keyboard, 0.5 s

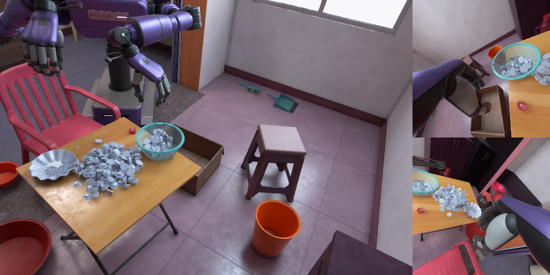R -629 632 1205, 0 100 0, 11 0 -99, 36, tips 27 52 216, 36 113 218, 7 116 218, -22 119 213, -48 125 191. L -214 788 1255, -1 100 3, -99 -2 14, 66, tips 27 -36 217, 36 -128 219, 7 -128 219, -22 -129 213, -48 -133 191. Camera 1510, 7 62 78, 99 -10 0

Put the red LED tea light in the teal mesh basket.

R> d3 r7 s8 z9 middle 0 -1 0 little 0 -5 0 L> a52 f27 s52 q14
